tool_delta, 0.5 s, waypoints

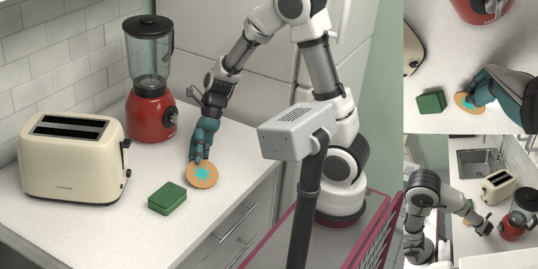R 7 891 1239, -7 40 -91, -26 88 40, 1, tips 15 39 124, 23 56 126, 6 55 125, -10 43 56. Camera 1841, 1 54 84, 100 -2 0

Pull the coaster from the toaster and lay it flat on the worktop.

R501500501500500500499t501513496i499493498m499493497r500500500
